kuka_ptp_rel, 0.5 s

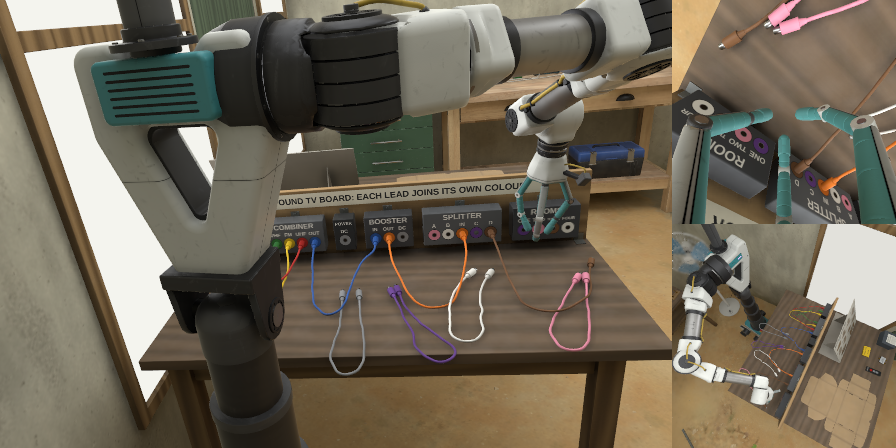R joints 93 58 -121 85 94 -51 -85, 624 -456 92, 17 8 -98, -35 94 1, 33, tips 0 -23 200, 20 11 200, -20 12 200. Torso joints 486. Base. Camera -497 -338 616, 87 29 -40, 27 -96 -11

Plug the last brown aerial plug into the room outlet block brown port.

PTP_REL {A1 -5.72, A2 0.62, A3 5.48, A4 -15.29, A5 11.19, A6 0.08, A7 -5.31}
GRIP(33.5)
